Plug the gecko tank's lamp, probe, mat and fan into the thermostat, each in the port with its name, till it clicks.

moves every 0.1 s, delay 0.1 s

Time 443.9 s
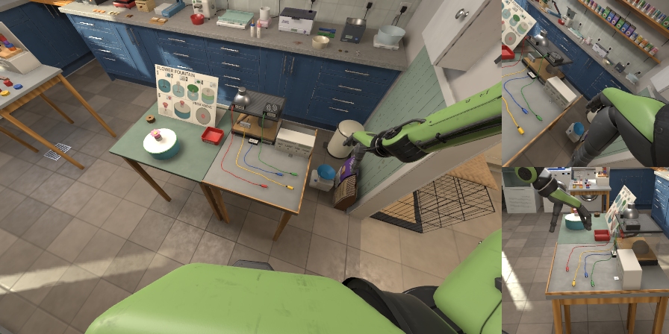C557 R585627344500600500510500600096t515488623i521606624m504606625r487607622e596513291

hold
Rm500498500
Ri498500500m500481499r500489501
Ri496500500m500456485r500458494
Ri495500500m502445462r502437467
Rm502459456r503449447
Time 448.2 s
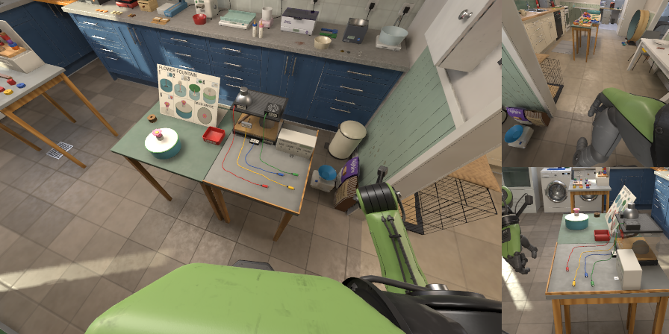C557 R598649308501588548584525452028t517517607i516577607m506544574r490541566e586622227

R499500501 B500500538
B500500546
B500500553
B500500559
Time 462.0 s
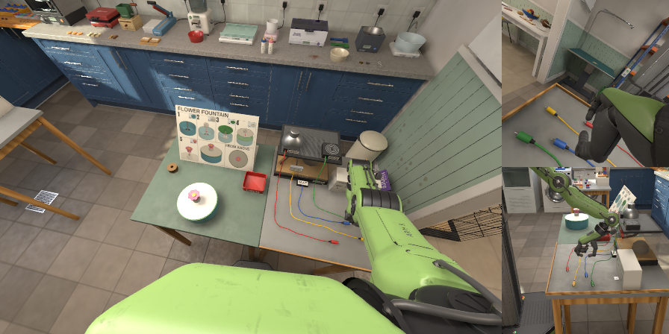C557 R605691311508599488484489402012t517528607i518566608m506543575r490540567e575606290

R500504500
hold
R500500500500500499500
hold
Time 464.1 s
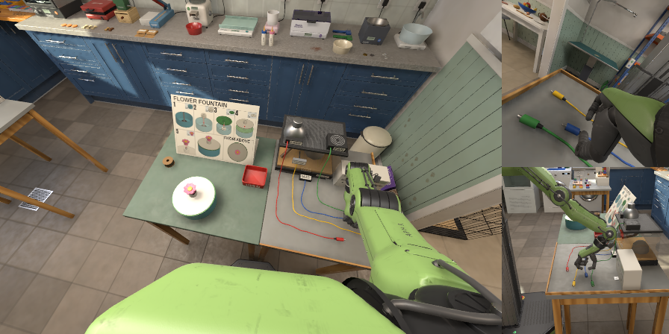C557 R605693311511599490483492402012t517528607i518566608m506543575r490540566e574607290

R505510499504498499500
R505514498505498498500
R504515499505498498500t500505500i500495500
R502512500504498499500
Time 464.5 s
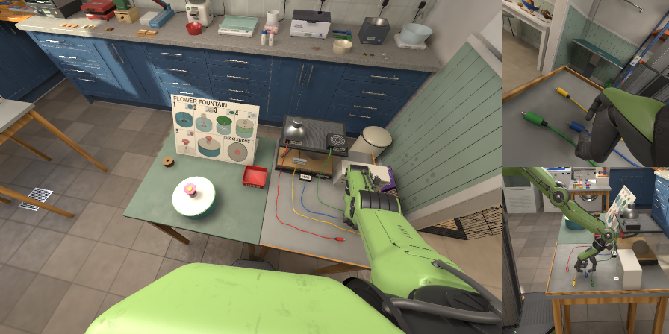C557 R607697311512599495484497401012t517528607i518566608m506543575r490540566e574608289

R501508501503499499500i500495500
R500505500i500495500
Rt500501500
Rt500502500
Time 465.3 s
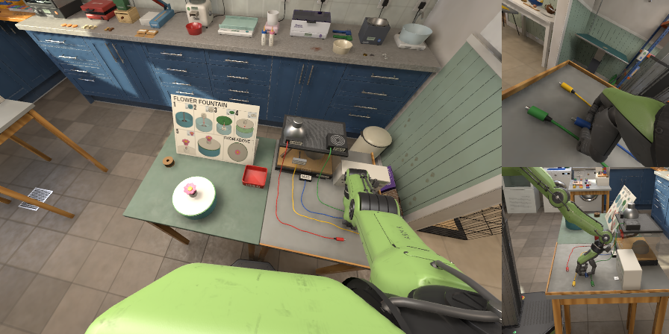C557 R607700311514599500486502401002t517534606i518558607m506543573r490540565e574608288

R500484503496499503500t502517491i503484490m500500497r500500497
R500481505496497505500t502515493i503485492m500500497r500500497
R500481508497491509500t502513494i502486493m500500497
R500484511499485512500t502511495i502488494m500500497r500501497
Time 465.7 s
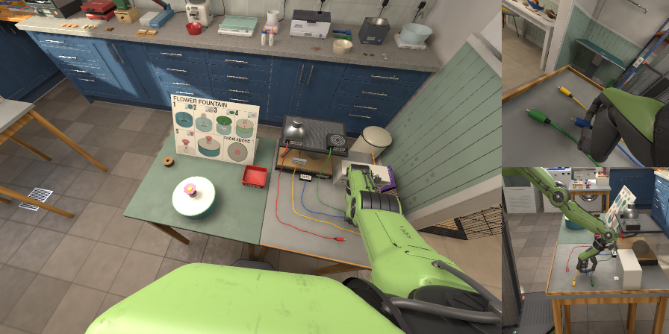C557 R607695312509599495488496401000t517535605i519557607m506543569r490540561e575607289

R499488512502480512500t501506497i501492496m500500497
R498491513505477512500t501502499i500496498m500500497r500501497
R498495511507475510500m500500497
R499497511509474508500t500502499i500497498m500501499r500501499
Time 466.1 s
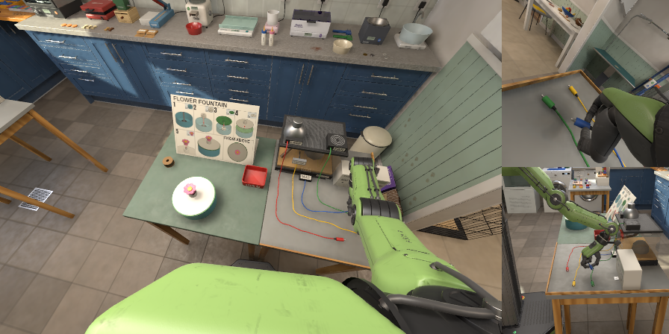C557 R606689317493600497517498401001t517534606i519557608m506543565r490541558e575611285

R498499509511473505500m500501501r500501501
R498500509513474502500r500500502
R498500508514474500500i501496498m500500502
R497499509514474499500
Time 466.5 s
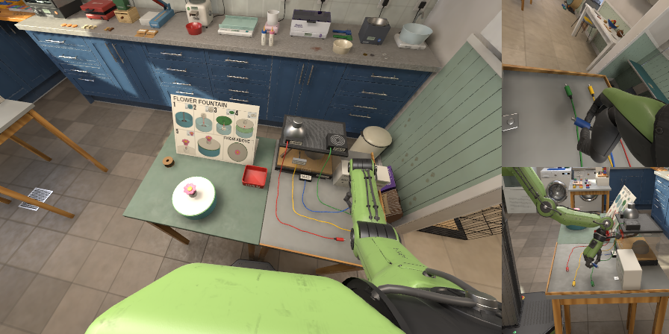C557 R605688322484598508553516417003t517534606i518558608m506544565r490542558e575620272

R495499509513473499500
R494499509511473499500t500503498
R494500510509474499500m500500499
R495501510507476499500r500500499
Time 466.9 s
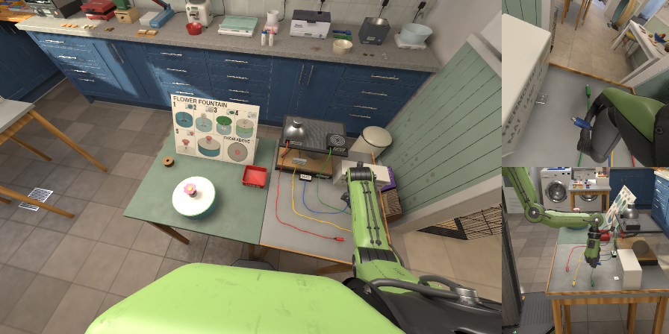C557 R603688326479596519581528448003t517534606i519558608m506544566r490542559e575625258

R496501509505480499500
R497501506504486499500i501495498
R498501504502493499500
R499501501501497500500m500500499
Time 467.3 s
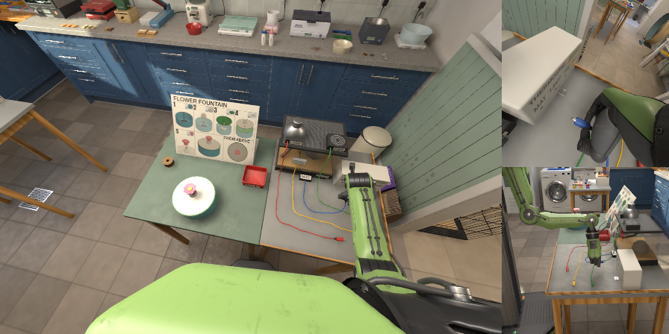C557 R602688329475595520593529477002t517534606i519558608m506544565r490542558e574626253

hold
hold
hold
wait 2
R502503507499501501500i500496498m500500501
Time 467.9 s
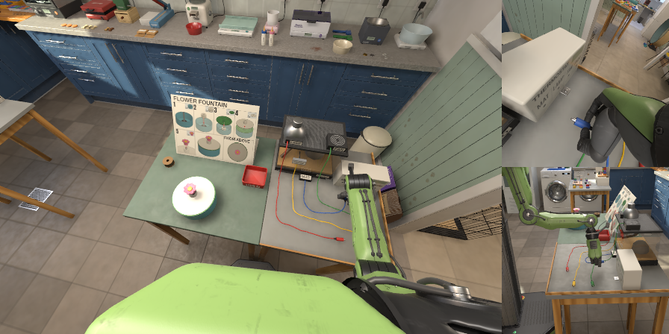C557 R601688330475595520593529479002t517534606i519558608m506544564r490542558e574627252

R503506514498503502500t500502499
R504507520498503503500
R505506523498503503500
R504503521498502503500t500503498
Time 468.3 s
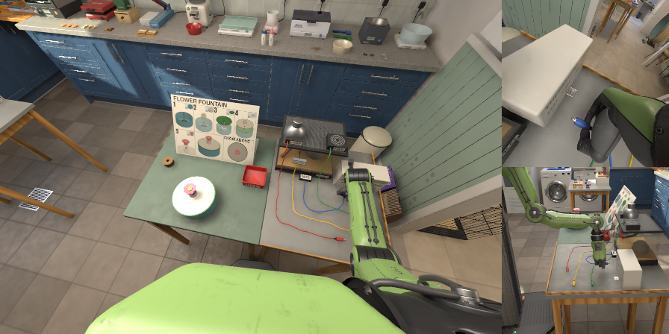C557 R603691336472594518592532475002t517534606i518558608m506544565r490542558e574625260

R503500517i501495497
R503499513500500501500m500500499r500501499
R503499510m500501500r500501500
R502499507501500500500t500507496i502492495r500500501
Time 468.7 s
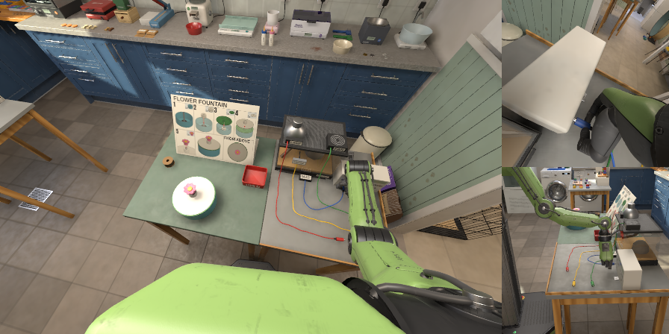C557 R604691343469594517590534474002t517534606i518558608m506544565r490542557e573620271

R501499506t500511494i502489493r500499500
R501498507t501512494i502487493m500500499r500500499
R501498508500500501500t502514493i503485492m500500498r500501498
R500498509t504516492i503484490
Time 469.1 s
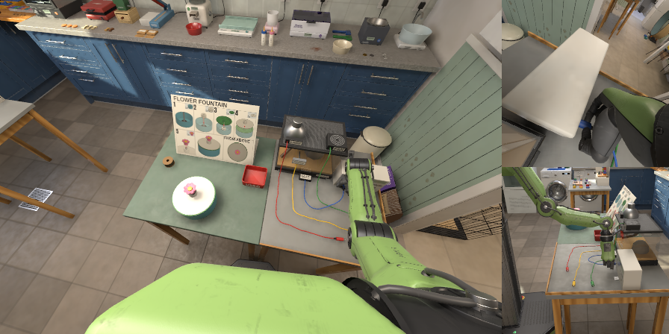C557 R604691345469593518590535474001t515535605i522557607m506545565r490542557e573619275

R500497511t504518490i500482488
R500497510501499500500t506520488i503480486
R501498510t507522486i505478483
R500498510t507521487
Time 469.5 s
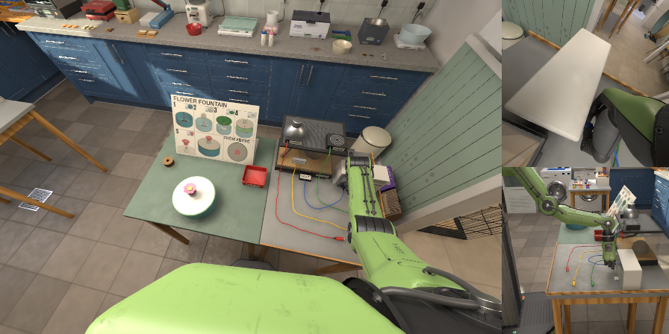C557 R605691347468593517590536474000t513536605i519557608m506545563r490543556e573617278

hold
Rm500500499
hold
hold
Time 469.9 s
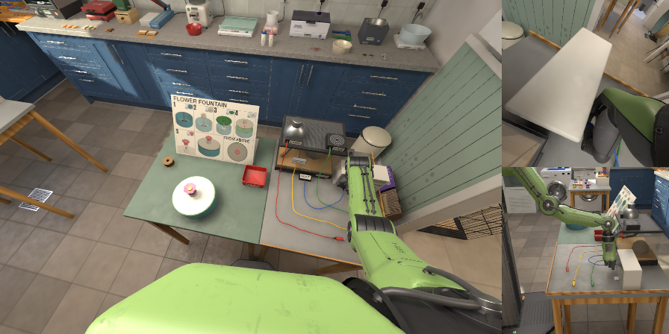C557 R605692347468593517589536474000t512537604i519557608m506545563r490543556e573617278

R500495509
R499495510
R499495510
R498494511
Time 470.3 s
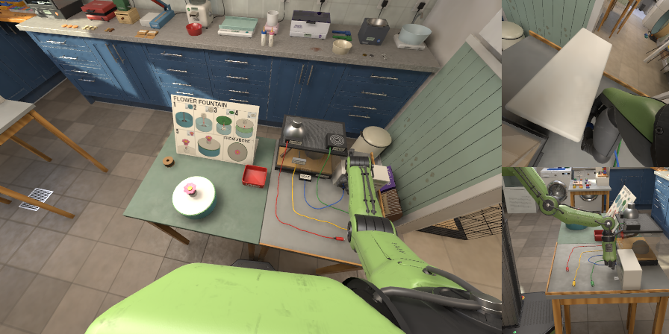C557 R604692347468593517589536473000t513537604i519557608m507545562r490543556e573617278

hold
hold
hold
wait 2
R499498505t504511494i502487493
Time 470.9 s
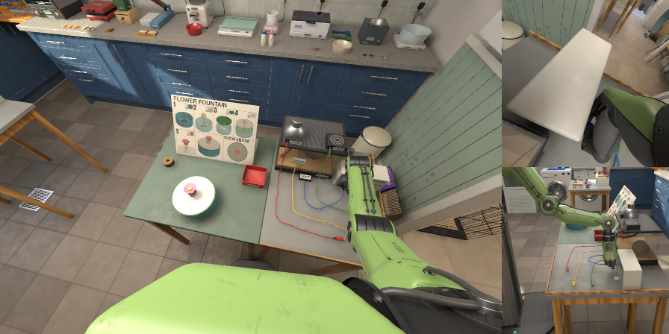C557 R604691347467593517589536473000t513537604i519558608m507545562r490543556e573617279

R500499500500499499500t500499500i500499500
R500499500t499498500i498501500
R499499501t499497500i496502499
R499500499499500500500t500496501i499502499
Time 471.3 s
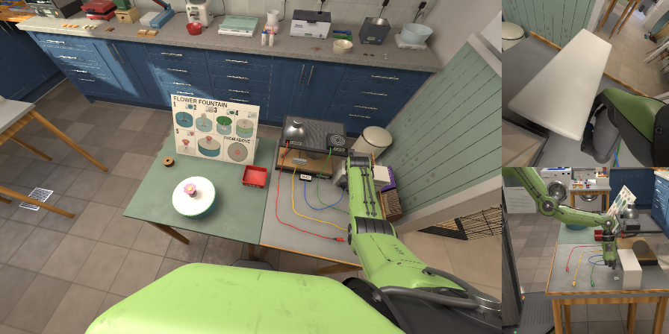C557 R604691346468593517590536474002t512535605i519560609m507545562r490543556e573618276

R500500498t501494502i499505499m500499503r500499502
R501501496501499499500t503495501i498506500m500499507r500499505
R500502494502498498500t504498500i499504500m500498507r500499505
R498503493502497498500i500501500m500499507r500499506
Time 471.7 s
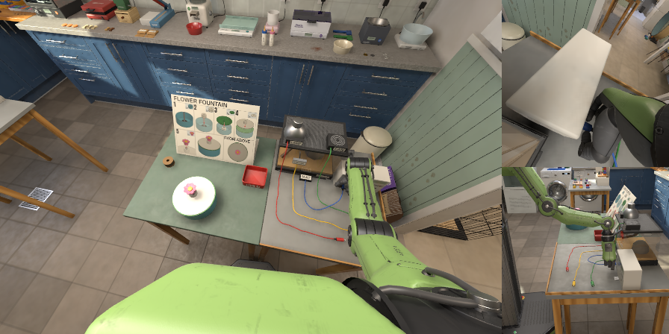C557 R605692345469593517590535475011t514529606i518565608m507544567r490542560e573618275

R497502492503497498500t502500500m500500505r500499505
R497502493503497498500r500499504
R497501495502498499500m500501502r500499502
R498501498
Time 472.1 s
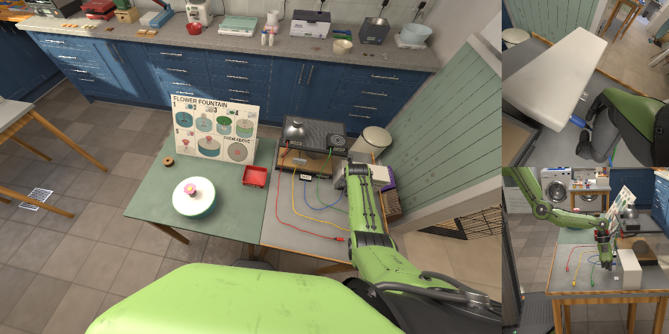C557 R604693342470593520592533480011t517529606i518565608m507543573r490541565e573622268

hold
hold
Rt501504500i500496500
Ri500495500
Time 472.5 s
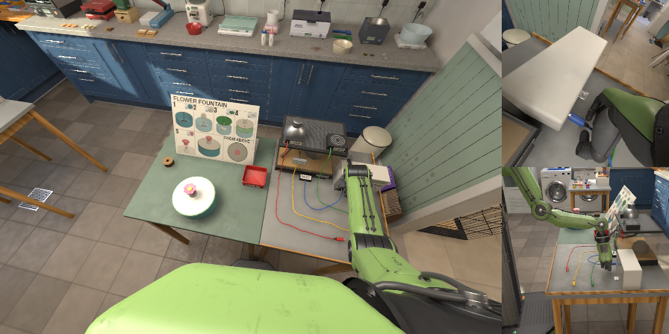C557 R603693342470593520592533480011t517529606i518565608m507544574r490540566e573622267

Ri500495500
Rt500502500i500495500
Rt500502500i501495500
Rt500502500i501495500
